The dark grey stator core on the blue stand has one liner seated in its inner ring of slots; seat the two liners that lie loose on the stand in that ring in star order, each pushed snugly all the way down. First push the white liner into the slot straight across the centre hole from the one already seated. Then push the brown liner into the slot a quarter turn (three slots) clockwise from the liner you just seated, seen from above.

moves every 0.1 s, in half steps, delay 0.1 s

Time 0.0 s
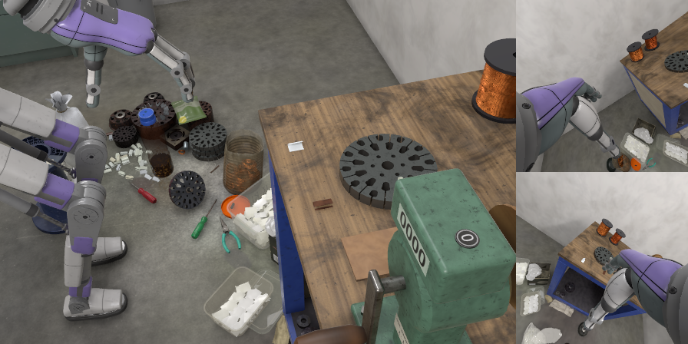C546 R455595383500600500598500518096t515488623i521606624m504606625r487607622e373501375 L469573479500600500402500482096t515512623i521394624m504394625r487393622e429534548

hold
Rm500498500
Ri498500500m500481499r500489501
Ri496500500m500456485r500458494
Ri495500500m502445462r502437467
Rm502459456r503449447
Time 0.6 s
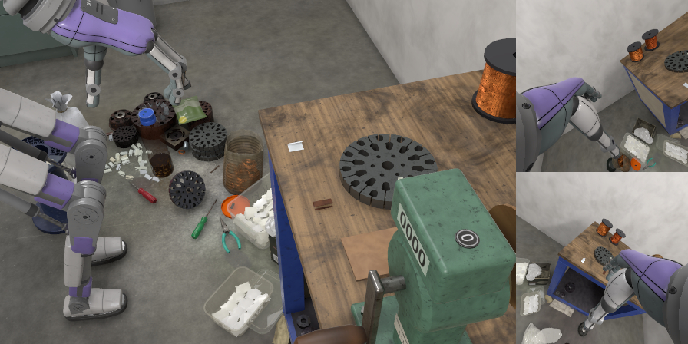C546 R455595383500600500598500518081t515488623i517606624m504561609r488563614e373501375 L469573479500600500402500482096t515512623i521394624m504394625r487393622e429534548

Ri498500500m502482469r502477457
Rr501496479
Rm500499494r500499493
Rm500500495r500500495
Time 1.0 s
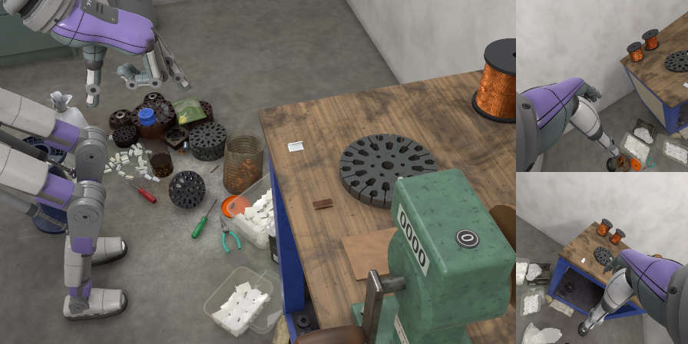C546 R455595383500600500598500518072t515488623i516605624m506544579r490540571e373501375 L469573479500600500402500482096t515512623i521394624m504394625r487393622e429534548

R500506500e506498507 L500506500e508526498
R500522500r500501498e518502518 L500522500e521572494
R500540500e523514521 L502542499e530612489
R500550500e521526517 L502552501e529624483
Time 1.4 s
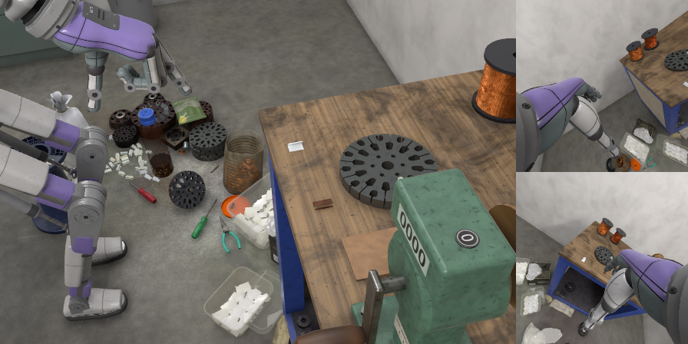C546 R455600383500600500598500518072t515488623i516605624m506544574r490540566e377502378 L469578479500600500402500482096t515512623i521394624m504394625r487393622e432547547

R500548500e518532511 L500550500e524618481
R500546500e514534511 L498544501e519604480
R500530500e505528517 L500530500e513564486
Re500514515 L500512500
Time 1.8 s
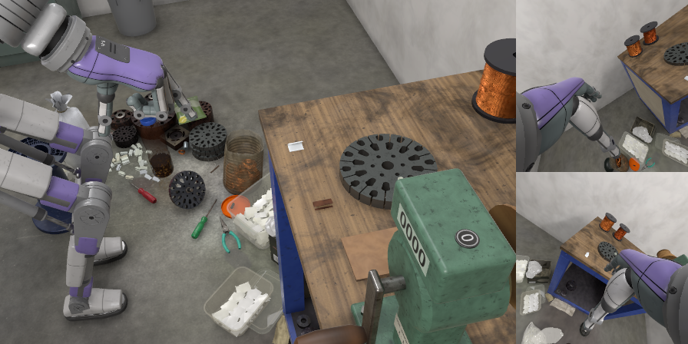C546 R455609383500600500598500518072t515488623i516605624m506544574r490540566e379508379 L469586479500600500402500482096t515512623i521394624m504394625r487393622e436565545

hold
hold
hold
hold
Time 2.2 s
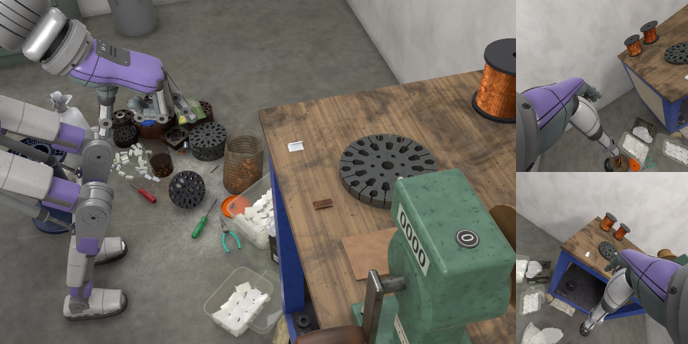C546 R455609383500600500598500518072t515488623i516605624m506544574r490540566e379509381 L469586479500600500402500482096t515512623i521394624m504394625r487393622e436567544

R514514504507514496500t500503501i500498501
R526526509514526492500t500508501i500492501
R531530514518532489500t500511501i500488501
R534528517518534489500t500512500i500489500
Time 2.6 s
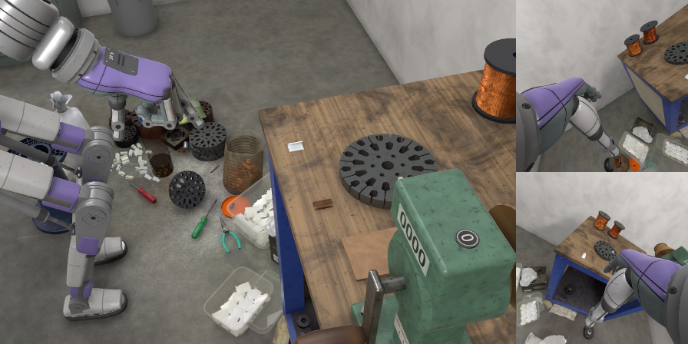C546 R459613385506600508600494502060t515495624i515597626m506544574r490540566e381514376 L469587479500600500402500482096t515512623i521394624m504394625r487393622e436568544

R535522519518534489500t500512500i500493499
R537520519518534489500t500512500i500492499
R539518520517534487500t500514500i500488500
R538516522515534487500t500513500i500487500
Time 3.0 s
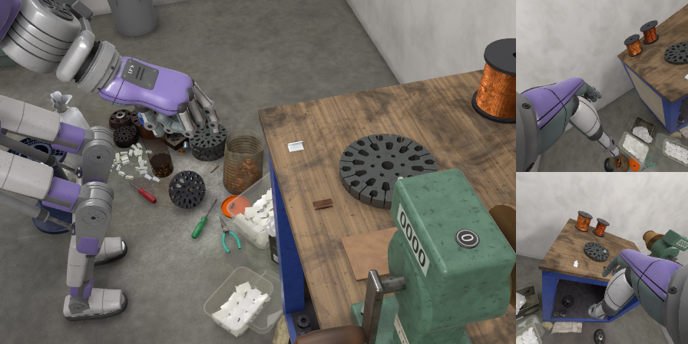C546 R466617388515597516597488480042t515508624i516587625m506544574r490540566e384520370 L469587479500600500402500482096t515512623i521394624m504394625r487393622e436568544

R538512524515534487500t500511500i500488500e528554467
R539512526515534487500t500509500i500488500e532560468
R539512526515534487500t500507500i500495500e534568467
R539512526515534485500t500502500i500495500e534578467
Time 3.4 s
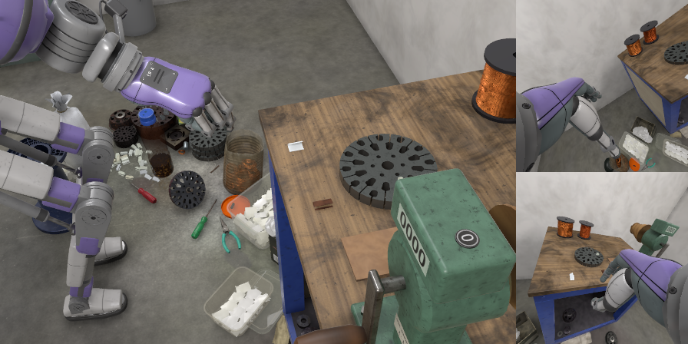C546 R476620395530593522586484452019t515523624i516571625m506544574r490540566e391535361 L469587479500600500402500482096t515512623i521394624m504394625r487393622e436567544

R536510525515534485500t500503500i499498500
R534510525517534487500t500501500i500496500m500500499r500500499
R534512523517534487500i500499500m500500501r501500500
R531514520515534487500t500501500m500500501r500500501
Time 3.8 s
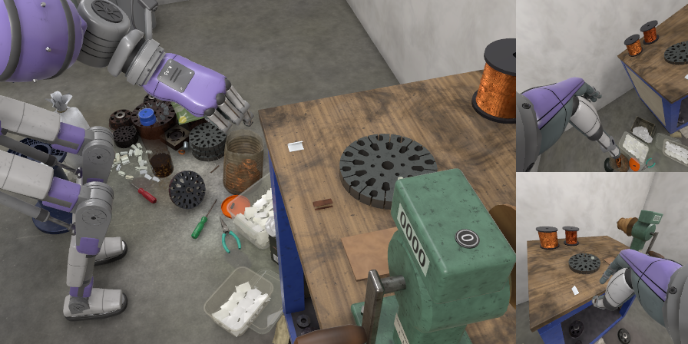C546 R484622400544587524571483431016t515525624i516568626m506544574r490540566e398557355 L469587479500600500402500482096t515512623i521394624m504394625r487393622e436568544

R526514517515534487500m500500501r500500501e512698499
R523516516518536489500e512696521
R522516519516534489500
R520520519516534491500
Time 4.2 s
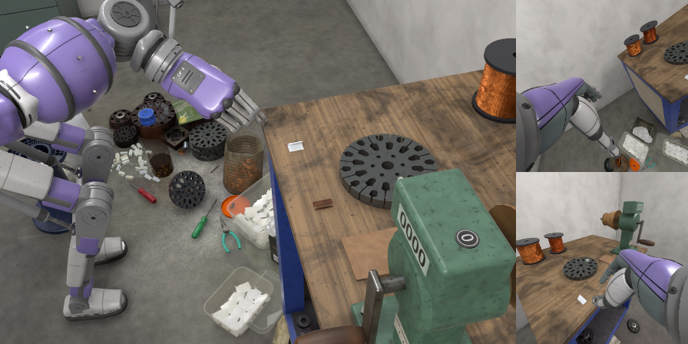C546 R489624403555581521552487416016t515525624i516569626m506543575r490540566e400586356 L469587479500600500402500482096t515512623i521394624m504394625r487393622e436567544

R518522518516534489500
R515524516518534489500
R512524513516532489500
R509522510514528492500
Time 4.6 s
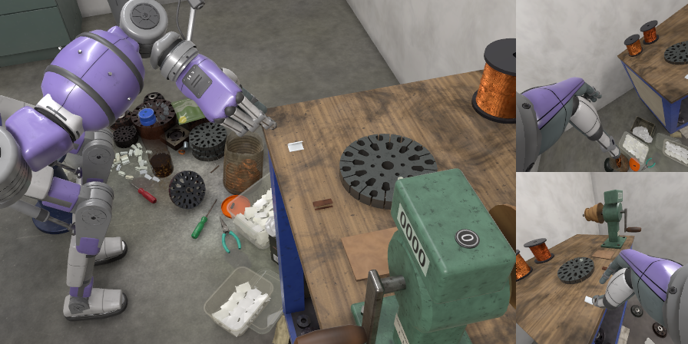C546 R493628406565574516529495405016t515525624i516569626m506543575r490540566e405608366 L469587479500600500402500482096t515512623i521394624m504394625r487393622e436568544

R509526508509520495500
R507530508505512496500e508522521
R506532505
R502528501502502499500
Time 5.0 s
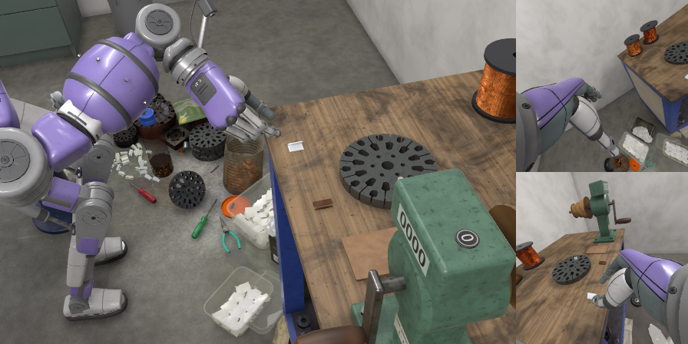C546 R495634408570571512517500401016t515525624i516569626m506543575r490540566e408617373 L469587479500600500402500482096t515512623i521394624m504394625r487393622e436568544

R500520500
hold
hold
hold
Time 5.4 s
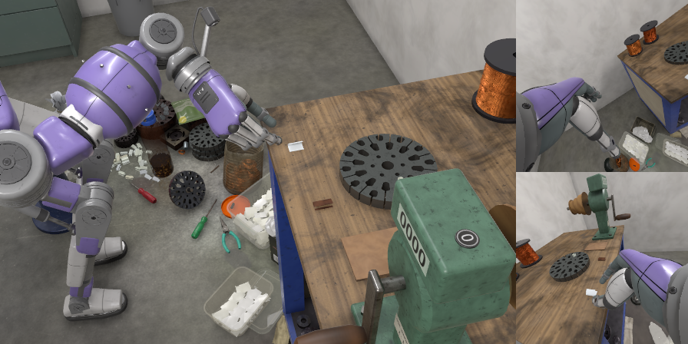C546 R495637408570571512517500401016t515525624i516569626m506543575r490540566e407618374 L469587479500600500402500482096t515512623i521394624m504394625r487393622e436568544

R502500501
R506502500
R508504500
R508504500500498500500
R508504500
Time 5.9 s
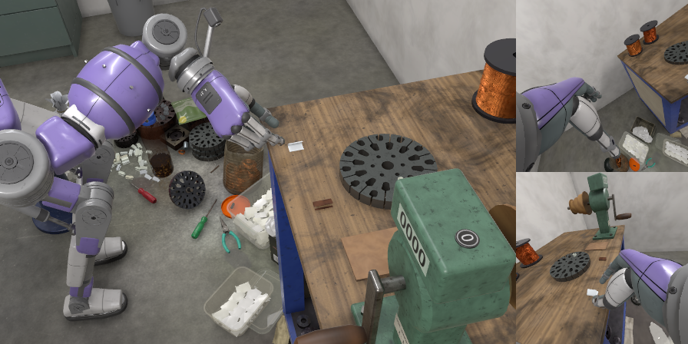C546 R496638408569571512517500401016t515525624i516569626m506543575r490540566e408618374 L469587479500600500402500482096t515512623i521394624m504394625r487393622e436568544

R508504500
R508504500
R508506500
R508506500
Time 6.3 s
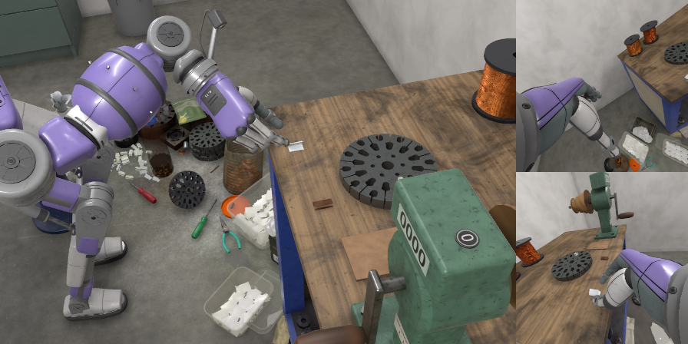C546 R498638408569571513517500402016t515525624i516569626m506543575r490540566e408618375 L469587479500600500402500482096t515512623i521394624m504394625r487393622e436568544

R508504500498498501500
R508504500
R506506500
R506508500
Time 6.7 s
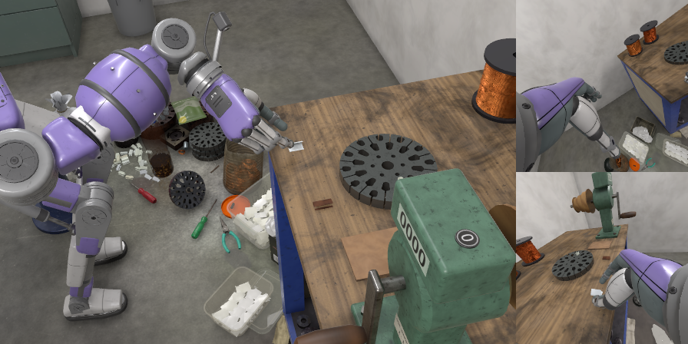C546 R500640408569571512518499402016t515525624i516569626m506543575r490540566e409619376 L469587479500600500402500482096t515512623i521394624m504394625r487393622e436568544

R506506500
R507506502
R507508502
R504508501
